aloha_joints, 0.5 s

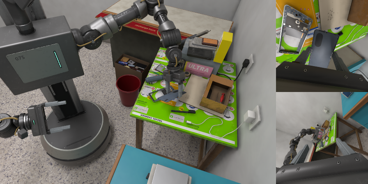R joints 46 24 -35 131 -54 -11 -50, 424 39 212, 13 98 -12, 62 -18 -77, 91. L joints 10 109 -27 113 -41 8 38, 430 578 88, 45 -11 -88, 87 27 41, 72. Torso joints 519. Camera 905 121 818, -58 29 -76, 44 90 1
[0.182, 1.902, -0.467, 1.964, -0.707, 0.131, 0.659, 0.65, 0.805, 0.419, -0.611, 2.288, -0.940, -0.190, -0.866, 0.83, 0.519]

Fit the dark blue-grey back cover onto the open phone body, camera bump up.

[0.406, 1.888, -0.732, 2.154, -0.385, 0.090, 0.486, 0.63, 0.753, 0.359, -0.637, 2.253, -0.908, -0.231, -0.791, 0.80, 0.520]
